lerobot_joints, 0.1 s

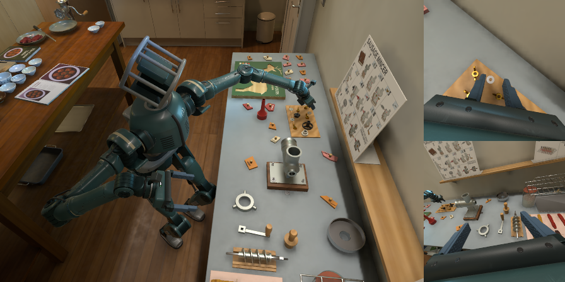R joints 93 86 -60 124 -68 50 -2, 431 -240 371, 66 64 -40, 70 -72 0, 110. L joints 95 75 -110 56 -109 54 51, 471 755 77, 27 51 -81, 87 -49 -2, 37. Torso joints 347. Base. Camera 806 -557 1118, -45 52 -73, 79 61 -5
{"right_j1.pos": 93.1, "right_j2.pos": 86.4, "right_j3.pos": -60.4, "right_j4.pos": 123.9, "right_j5.pos": -67.8, "right_j6.pos": 50.3, "right_j7.pos": -2.2, "right_grip.pos": 100, "left_j1.pos": 94.8, "left_j2.pos": 75.5, "left_j3.pos": -109.6, "left_j4.pos": 55.7, "left_j5.pos": -108.8, "left_j6.pos": 53.5, "left_j7.pos": 51.2, "left_grip.pos": 34, "t1.pos": 347.2, "forward.pos": 0.0, "left.pos": 0.0, "turn_left.pos": 0.0}

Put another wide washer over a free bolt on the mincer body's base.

{"right_j1.pos": 93.2, "right_j2.pos": 86.4, "right_j3.pos": -60.4, "right_j4.pos": 123.9, "right_j5.pos": -67.7, "right_j6.pos": 50.3, "right_j7.pos": -2.2, "right_grip.pos": 100, "left_j1.pos": 91.8, "left_j2.pos": 71.9, "left_j3.pos": -108.4, "left_j4.pos": 46.5, "left_j5.pos": -102.2, "left_j6.pos": 50.9, "left_j7.pos": 45.3, "left_grip.pos": 34, "t1.pos": 347.2, "forward.pos": 0.1, "left.pos": -0.2, "turn_left.pos": 0.0}
